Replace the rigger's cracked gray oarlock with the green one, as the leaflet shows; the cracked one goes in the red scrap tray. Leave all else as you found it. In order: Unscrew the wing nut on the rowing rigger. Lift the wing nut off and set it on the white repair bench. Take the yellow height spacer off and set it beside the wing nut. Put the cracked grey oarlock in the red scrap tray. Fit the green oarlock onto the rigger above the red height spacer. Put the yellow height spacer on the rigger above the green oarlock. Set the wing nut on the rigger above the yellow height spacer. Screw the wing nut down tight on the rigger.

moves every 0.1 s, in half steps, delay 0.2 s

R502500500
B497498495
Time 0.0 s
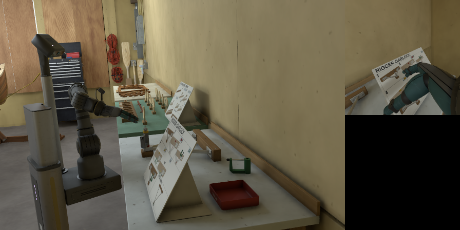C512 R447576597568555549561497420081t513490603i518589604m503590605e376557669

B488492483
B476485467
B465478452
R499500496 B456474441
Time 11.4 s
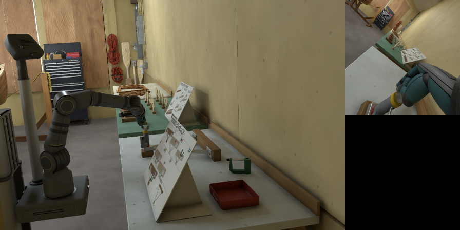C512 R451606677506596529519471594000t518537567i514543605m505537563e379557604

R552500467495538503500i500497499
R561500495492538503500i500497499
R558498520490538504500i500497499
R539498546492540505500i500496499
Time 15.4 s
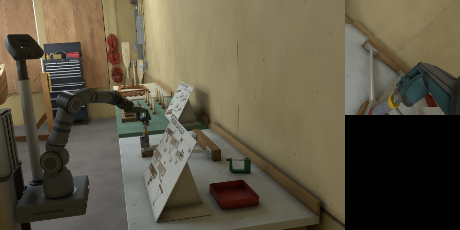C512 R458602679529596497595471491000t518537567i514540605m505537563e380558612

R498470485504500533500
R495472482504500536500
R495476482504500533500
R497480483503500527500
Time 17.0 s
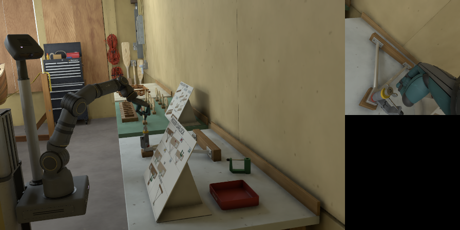C512 R456595676500600500600500491000t518537567i514540605m505537563e386560611

hold
Rt500500507i499507502m500500503
Rt498493525i499523504m499504519
Rt496472536i501539502m498523537
Rt495457529i503537499m498544537
Rt497460514i504529496m499545524
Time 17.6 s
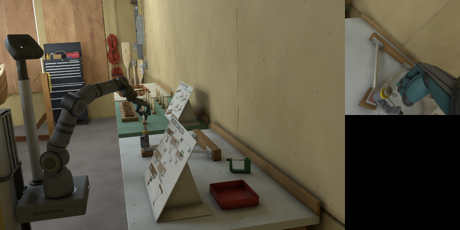C512 R456595675500600500600500491000t518537575i513548607m505536568e386560611

Rt499474501
Rt500488498i502508498m500517501
hold
hold
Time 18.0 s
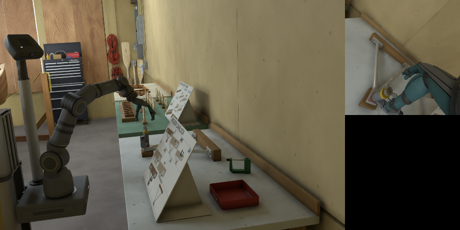C512 R456595675500600500600500491080t513493604i517588605m503583606e386560611

hold
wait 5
R502500499t500501501i500498501
R502506499t500511501i500491501m500494499
R502512499500502500500t500516501i500486501m500489499
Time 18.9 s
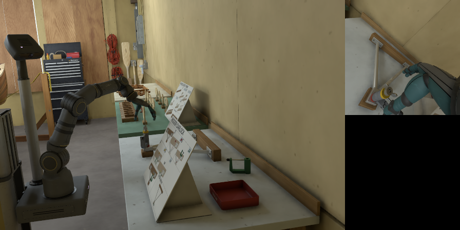C512 R456595675500600500600500491081t513490603i518589604m503589606e386560611

R501520497500504500500t500512501i500488500m500489500
R501526497500506500500t500508500i500489499m500487500
R499528498500508500500t500503499i500488500m500488500
R499528498t500501498i500488500m500488500
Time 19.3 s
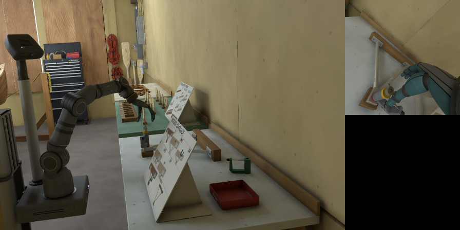C512 R456597675500600500599500489061t513504607i518575605m503579605e386560611

R499524498501506502500t500506499i500495500m500489500
R501522497t500510500i500496500m500495500
R502518499t500502500i500499500m501500500
R502518499t500503500i500495500m500499500e506502494
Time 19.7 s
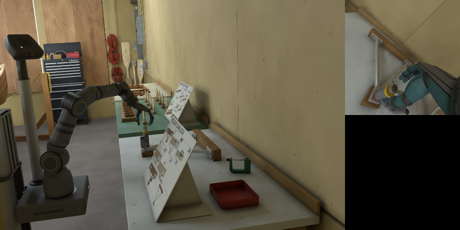C512 R456602675500600500599500485041t513510605i518564605m503564605e386560611

R502518499i500499500m500498500
R502516499t500505500i500497500m500495500
R501514497t500505500i500498500m500495500
R499512498t500505500
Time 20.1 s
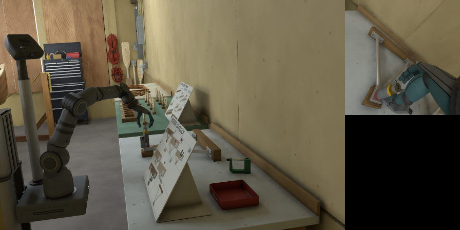C512 R456605675500600500599500485037t513512605i518561605m503563605e387561611

Rt500505500
Rt500502500i500499500
R502500499t500506499i500495500m500498500
Rt500504500i500497500m500497500
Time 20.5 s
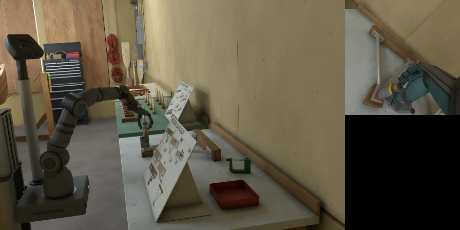C512 R455607675500600500599500485028t513518605i518559605m504559605e387561610

Rt500505500i500495500m500495500
Rt500504500i500495500m500495500
Rt500504500m500495500
Rt500504500m500495500
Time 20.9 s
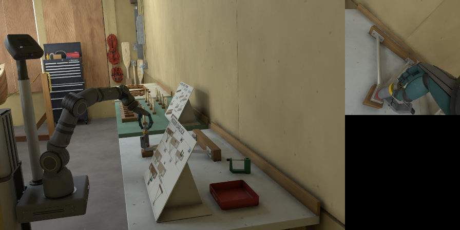C512 R456607675500600500599500485018t513523605i518554605m504554605e387561610

Rt500499500i500501500m500497500
Rt500504499i500496499m500499499
Rt500508498i500494498m500499499
hold
Rt500508498i500494498m500497499
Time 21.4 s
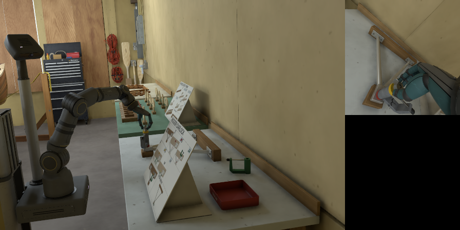C512 R456607675500600500599500485016t513524605i518552605m503552605e387561610

Rt501508498
hold
hold
R502482499t501509498
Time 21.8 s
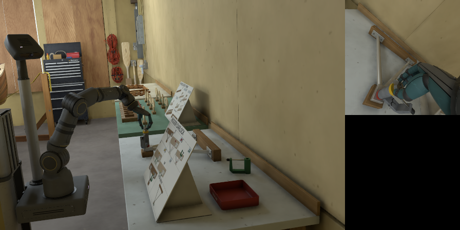C512 R456607675500600500599500485014t513525604i518552605m503552605e387561610

R500462500
R502444506i499494499m500497499
R502438515500498500500i499493498
R508456535t502509497
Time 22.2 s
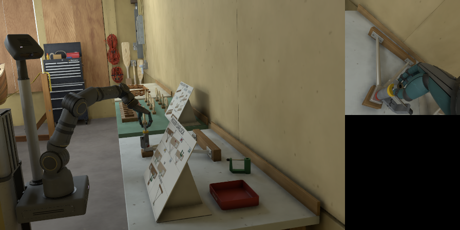C512 R456604676500600500599500485014t513525604i518552605m503552605e387561611

R510484553t502510497m501496498
R514526574500498500500t502511497
R512558587i499493498
R513584591500496500500m500497499
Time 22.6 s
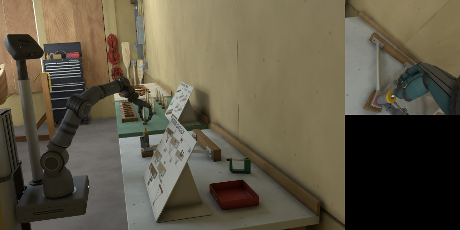C512 R457598683499600500599501486014t513525604i518551605m504551605e392564617

R512600587e545556559
R512612575501496497500
R511620562501496497500
R507624548502496499500
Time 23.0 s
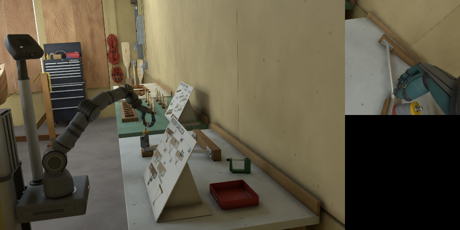C512 R459613697499600500599501488014t513525604i518552606m504552605e400573627

R504622533
R503606519500496500500
R501588509
R501564502e515520502
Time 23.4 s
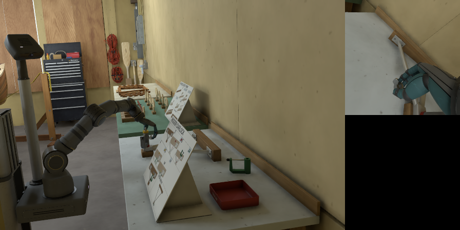C512 R460630704500600500599500489014t513525604i518552606m503552605e403578631

R500546500t501508498i500494498m500497499
Rt500503500i500498500m500499500
Rt500499500i500501500m500501500
Rt500499500i500502500m500502500
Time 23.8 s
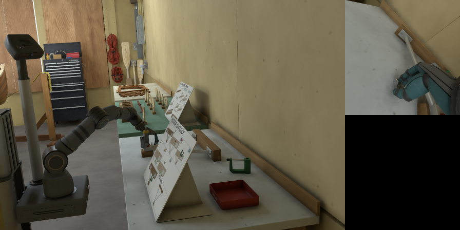C512 R460641705500600499600500490014t513525604i518552606m503552605e405581632

Rt500498500i500502500m500502500
Rt500498500i500502500m500503500
Rt500495500i500507500m500506500
Rt500492500i500509500m500509500
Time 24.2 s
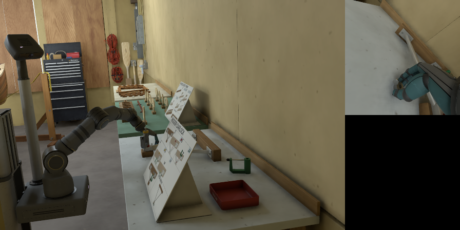C512 R460642705500600499600500491019t513523605i518554606m503554605e405582632

Rt500494500
hold
hold
R501474497
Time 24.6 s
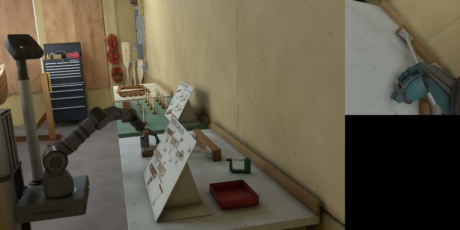C512 R460642705500600499600500490034t513516605i518562606m503562605e405582632

R501446497t500497500i500503500m500503500
R500410493
R498386485
R497370469
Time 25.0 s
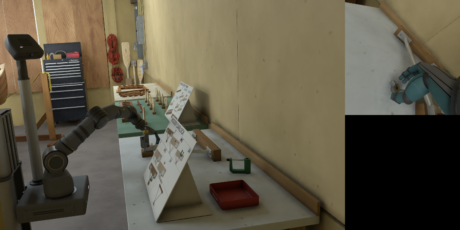C512 R460635704500600500600500490038t513514605i518565606m503565605e404580632

R492366450503500501500e474454459
R490372428e470446441
R487382411
R484400396
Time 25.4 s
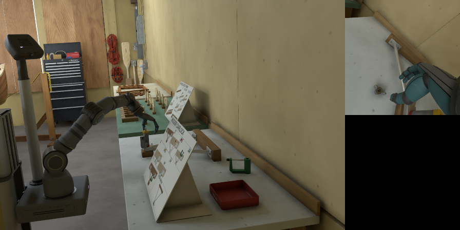C512 R459617700500600500600500490040t513513605i518566606m503566605e401575629

R484418392
R485454401
R487488420
R493526448
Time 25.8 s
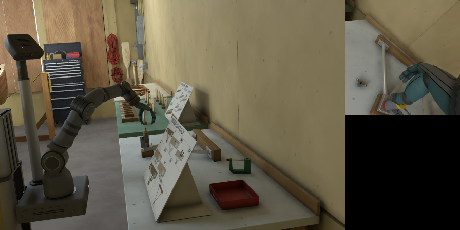C512 R457600682500600501600500491040t513513605i518566606m503566605e391563614

R496550472t500503500i500497500m500497500
R499558487t500505499i500496499m500498499e498498489
R501554494t500503500m500498500
R501536497t500501500i500499500m500498500
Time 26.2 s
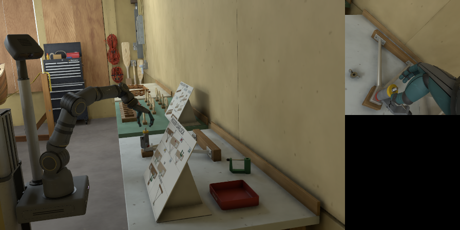C512 R456605676500600501600500491038t513514605i518565606m503565605e386560610

Rm500499500
hold
Rt500502500i500497500m500497500
Rt500505500i500494500m500495500
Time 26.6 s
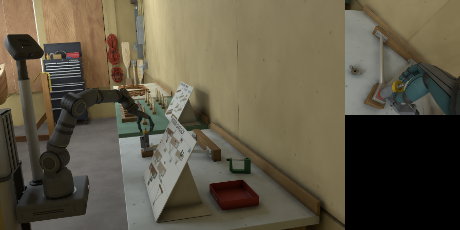C512 R456611675500600501600500490034t513516605i518563606m503563605e386560609

Ri500494500
Rt500505500i500494500m500495500
Rt500499500i500498500m500495500
Rt500499500m500495500
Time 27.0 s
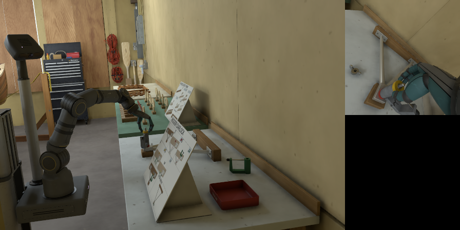C512 R456611675500600501600500490026t513520605i518558606m503558605e386560609

Rt500505499i500495499m500500499
Rt500510498i500493498m500500499
hold
Ri499493498m500498499
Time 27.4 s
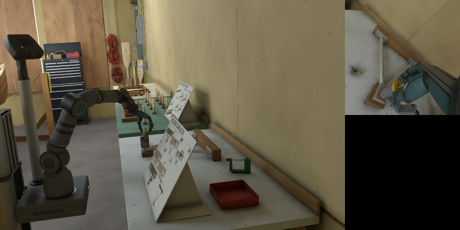C512 R456611675500600501600500490024t513520605i518556606m503557605e386560609

hold
Rt501509498m500497499
hold
hold
